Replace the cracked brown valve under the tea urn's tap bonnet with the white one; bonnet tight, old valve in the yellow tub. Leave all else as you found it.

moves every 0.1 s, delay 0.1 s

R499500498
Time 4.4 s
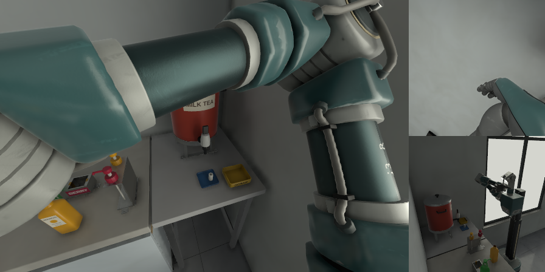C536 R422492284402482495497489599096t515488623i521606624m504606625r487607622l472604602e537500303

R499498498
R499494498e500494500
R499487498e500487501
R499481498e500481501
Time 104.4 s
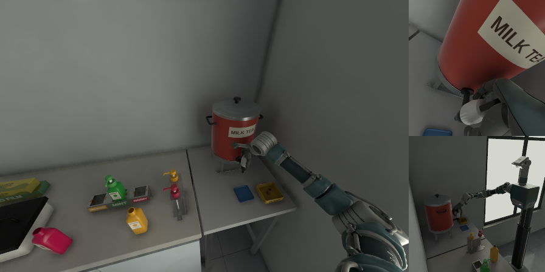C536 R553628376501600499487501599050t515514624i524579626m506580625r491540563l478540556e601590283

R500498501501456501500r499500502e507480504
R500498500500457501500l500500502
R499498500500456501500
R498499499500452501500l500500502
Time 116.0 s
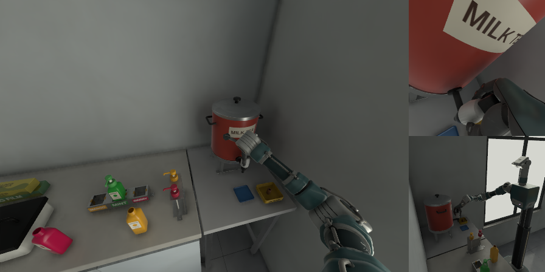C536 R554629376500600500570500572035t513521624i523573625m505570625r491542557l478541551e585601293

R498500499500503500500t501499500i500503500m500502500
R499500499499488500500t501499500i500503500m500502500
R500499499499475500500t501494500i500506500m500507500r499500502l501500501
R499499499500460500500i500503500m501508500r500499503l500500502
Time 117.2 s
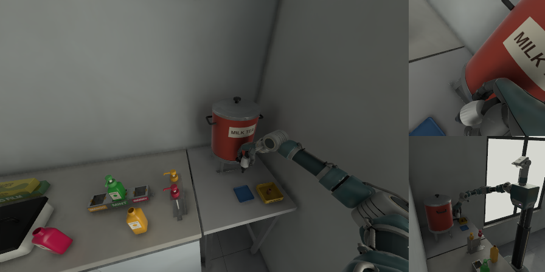C536 R554629376501600499438501578050t515514624i523579625m506580625r490540565l479539559e602584285

R499499499501453500500
R498499499501449500500
R498499499500447500500
R498499499500446500500t500501500i500499500m500499500
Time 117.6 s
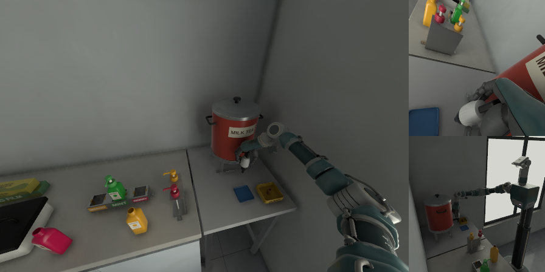C536 R553629377500600500402500518050t515514624i523579625m506580625r490540566l479539559e590587298

R498499499500452500500t500505500i500495500m500496500
R499498498500463499500
R500498497500478499500t500505500i500495500m500496500
Rt500504500i500495500m500496500
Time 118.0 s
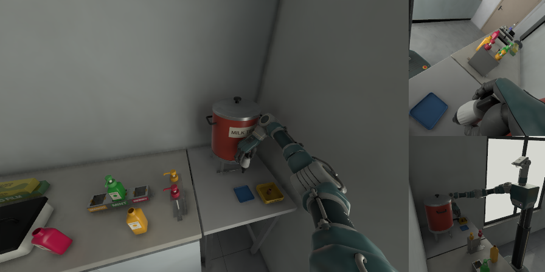C536 R553629377499600500410499457043t515518624i523575625m506576625r490540566l479539559e576582310

Rt500504500i500495500m500496500
Rt501498500i500495500m500496500
Ri500499500m500496500
R499500498500508499500t501498500m500496500
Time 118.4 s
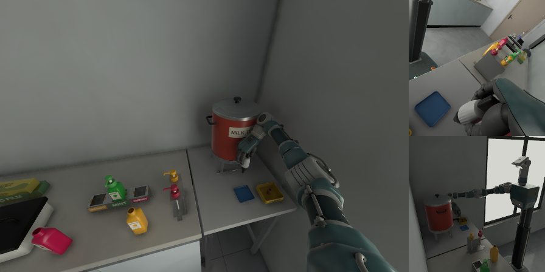C536 R553629377500600500411499454038t514519624i524572626m506572625r490540566l479539559e575581311

R500500498500520499500i500500499m500496500
R501500497500535500500m500496500e534511475
R501499497501547500500t500506499i500496499m500498499
R500499497501553500500t501515498i499492499m500495498r500500498l500500498
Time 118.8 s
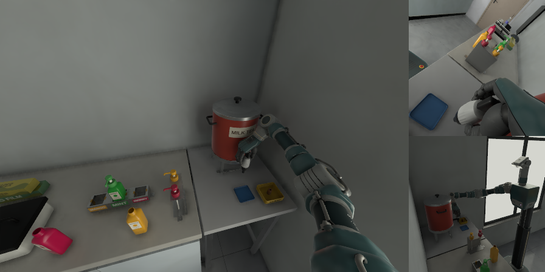C536 R554629376501600500401501490038t515518624i524572625m506569625r490540566l479539559e588586300

R500499498500554500500t502522495i499488498m500490496r500500497
R499499498500551501500t503522495i499488498m500488496l501500497
R499499498501547501500t503522495i498487497m500487496r500500497
R499499497501544500500t504522495r500500497l501501498
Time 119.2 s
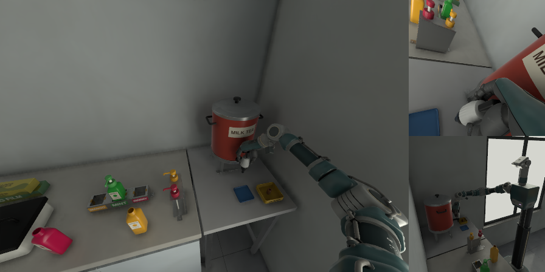C536 R554629377500600499421501562034t514521624i524570625m506569625r490540563l479539557e602585286

R499499497500544500500l501500498e508502487
R498500497500544500500r500500497l500500498e497520491
R499500497501547500500e487529498
R499500497500551499500m499487495r500501497l500500498
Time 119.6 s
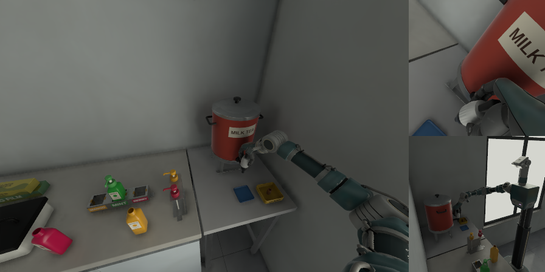C536 R554629376500600500475500597033t514521624i524570625m507569626r491540560l479539554e601590282

R499500497500553499500
R499500497500555499500
R499500497500551499500t502512498i499493499m500493498e466517525
R499499497500540499500t500501500i500499500m500499500r500499501l500500501
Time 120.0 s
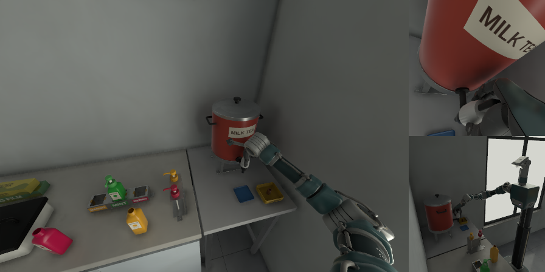C536 R554630376499600500551500586033t515521624i523570625m506569625r491541558l479540553e589600290

R499499498500527499500t500499500i500501500m500501500
Rt500499500i500501500m500502500
R499500498500499500500t500499500i500502500m500502500
R499500498500485500500t500498500i500503500m500502500
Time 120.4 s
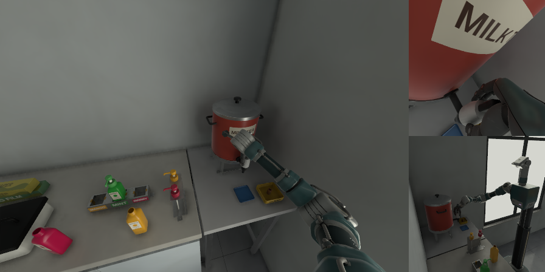C536 R554629376500600500575500566038t514519624i524572626m506571626r491540559l479540554e585601293

R499499499500472500500t500493500i500508500m500508500r500500502l500500502
R499499499500459500500t501495500r499500503l501499502
R499499499500451500500t501497500i500504500r500500503l501499503e536476478
R499499499500448500500
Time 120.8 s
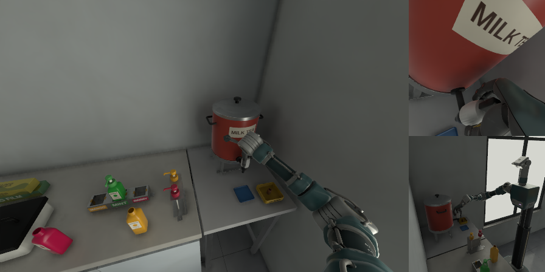C536 R554630376500600499536500593050t514514624i524580626m506579626r490540561l479539555e597595286

R498498499500449501500r500500502l500500502
R498498499501452501500r500500502
R499498500501455501500l500500502e508486498
R499499500501456501500r500500502
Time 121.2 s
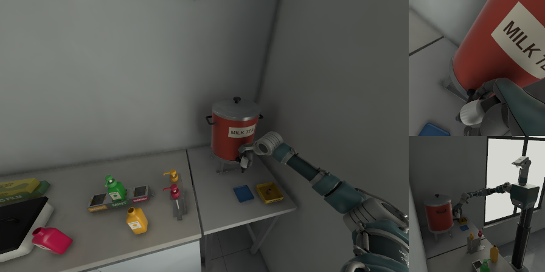C536 R554630376501600499464501593051t515514624i524580626m506580626r491540563l479539558e603587283

R499498500500456501500
R498499500500454501500r499500502l500501501
R498499500501450500500
R498499499501448500500
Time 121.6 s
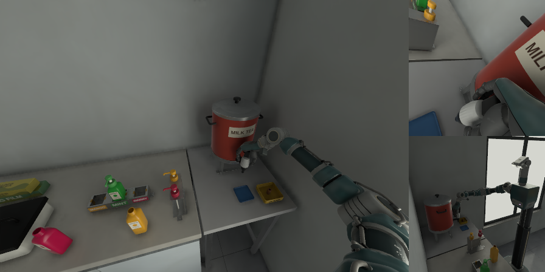C536 R553630377500600499414500550051t515514624i524580626m506580626r490540565l479539559e596589291

R498498499500447500500t500501500i500499500m500499500
R498498498500454500500t500505500i500495500m500494500e462486538
R498498498500465500500
R500498497500478499500t500505500i500494500m500494500
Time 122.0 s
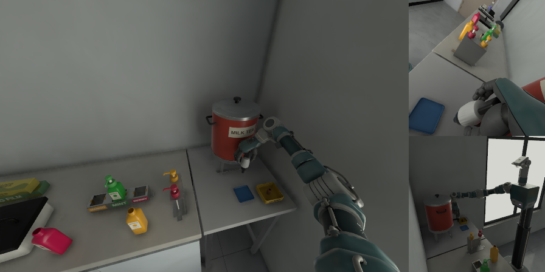C536 R553630376499600500402499481046t515516624i524577626m506577626r490540566l479539560e582585305

Rt500504500i500494500m500494500
R500499498t500499500i500494500m500494500
R500499498500500500500i500494500m500494500
Ri500499500
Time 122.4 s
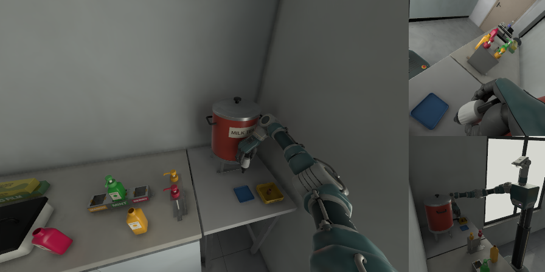C536 R553629377500600500405500468037t515518625i524572626m506570626r490540566l479539560e579584307

Rt501510499i499494499m500495498r500501499l500500499
R500500499500508499500t502524494i498488496m500490495r500501498l500500497
R500500499500519499500t503538488i498480494m499483492r500500497
R500500498501533500500t504542483i497477492m499480490r500500497
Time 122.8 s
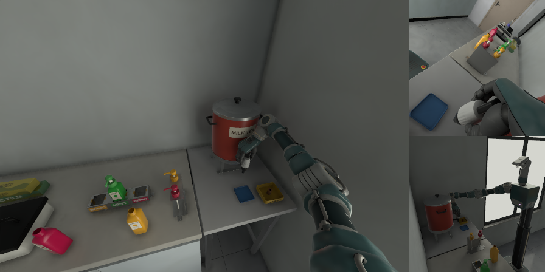C536 R553629377500600499403500476033t515520624i524570626m506568625r490540564l478539558e583585305

R500500497501546500500t504539486i497478493m499481492r500500497l501501498
R500500497500552500500t506540485i497477493m500480492r500500497l501501498e540503461
R500500497500551500500t507542483i497476492m500479491l501501498
R500500497500548500500r500501497l500500498
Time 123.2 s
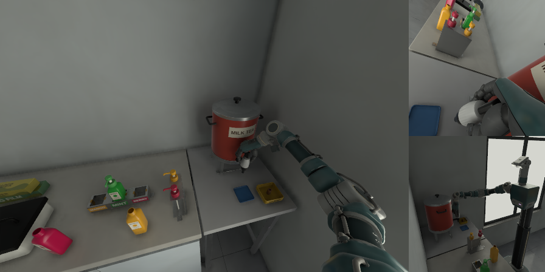C536 R554629377501600500409501542032t512521624i524569626m506568625r490540561l479540555e598587289

R499500496500545500500t508542483i497477492l500500498
R499500496501544500500e512497485
R499500496501544500500t509542483r500501497l500501498
R498500496500544500500
